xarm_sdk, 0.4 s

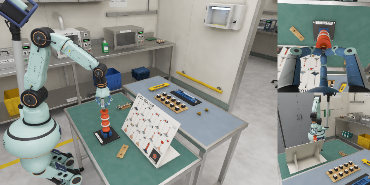R 327 -225 242, 0 -1 -100, 47 88 -1, 8, tips 0 -14 132, 10 6 132, -9 5 132. Base. Camera -50 -1179 902, 49 72 -48, 83 -56 1
arm.set_servo_cartesian([326.9, -225.2, 242.1, -179.7, 0.4, 151.8])
arm.set_gripper_position(46)
arm.move_thumb(0.0, -13.5, 131.6)
arm.move_index(10.1, 5.6, 131.8)
arm.move_middle(-9.3, 5.0, 132.0)
base.move(0.0, 0.0, 0.0)

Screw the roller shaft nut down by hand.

arm.set_servo_cartesian([326.0, -224.3, 241.1, -180.1, 0.4, 103.2])
arm.set_gripper_position(0)
arm.move_thumb(0.0, -11.8, 131.1)
arm.move_index(6.6, 4.2, 130.0)
arm.move_middle(-5.5, 2.9, 129.3)
base.move(-0.1, 0.0, 0.0)
